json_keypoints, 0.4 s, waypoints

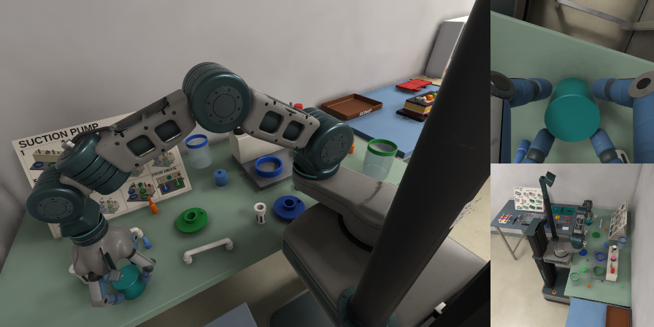R 243 542 48, 0 0 -100, 46 89 0, 65, tips 0 -42 157, 42 0 157, 0 43 157, -42 0 157. Base. Camera -130 376 534, 75 -30 -59, -43 -90 -9
{"arm": {"points": [243.0, 541.9, 167.8, 223.6, 503.8, 47.8, 263.0, 579.7, 47.7], "thumb": [0.0, -41.9, 157.1], "index": [41.5, 0.0, 157.4], "middle": [0.0, 42.6, 157.2], "ring": [-42.4, 0.0, 157.1]}, "base": [0.0, 0.0, 0.000]}

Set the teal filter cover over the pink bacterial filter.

{"arm": {"points": [242.9, 542.3, 165.8, 226.5, 510.4, 45.7, 259.8, 574.3, 45.8], "thumb": [0.0, -34.7, 157.1], "index": [32.9, 0.0, 157.4], "middle": [0.0, 35.6, 157.1], "ring": [-35.5, 0.0, 157.1]}}
